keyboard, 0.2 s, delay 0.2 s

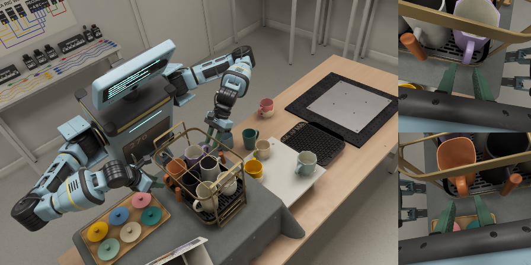R -302 879 662, 41 82 40, 69 0 -72, 35. L -97 897 848, -43 82 -39, -67 0 74, 31. Base. Camera 1237, -11 69 71, 99 16 0

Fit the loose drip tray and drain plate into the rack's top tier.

R> d10 r39 w6 k4 e1 j3 x2 L> d8 r8 w7
